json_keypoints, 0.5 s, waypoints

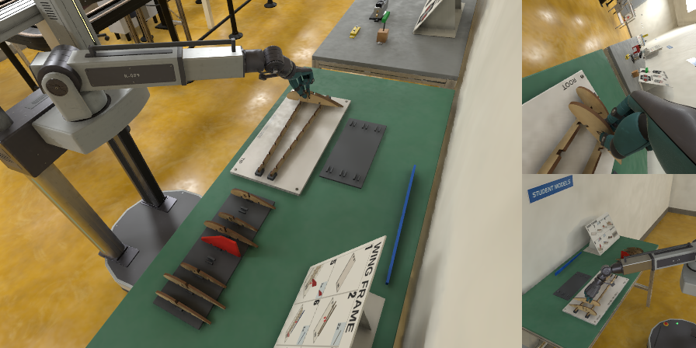R 656 463 69, 40 -3 -91, 5 100 -1, 1, tips 15 39 122, 24 54 121, 7 55 123, -8 29 64, -17 31 57. Base. Camera 1014 -538 794, -36 57 -74, 90 41 -12
{"arm": {"points": [607.5, 466.6, 178.4, 655.4, 452.7, 68.8, 656.3, 473.5, 68.5], "thumb": [14.8, 38.9, 121.7], "index": [24.0, 54.0, 121.0], "middle": [7.3, 55.5, 122.6], "ring": [-7.5, 28.9, 64.1], "little": [-16.8, 31.1, 56.5]}, "base": [0.0, 0.0, 0.000]}

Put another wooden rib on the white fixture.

{"arm": {"points": [606.1, 466.2, 162.2, 655.1, 452.4, 53.0, 657.5, 472.2, 53.4], "thumb": [16.9, 55.5, 114.6], "index": [21.9, 45.6, 118.3], "middle": [5.5, 47.4, 118.3], "ring": [-7.8, 29.2, 62.6], "little": [-16.2, 31.1, 57.3]}, "base": [0.0, 0.1, 0.000]}
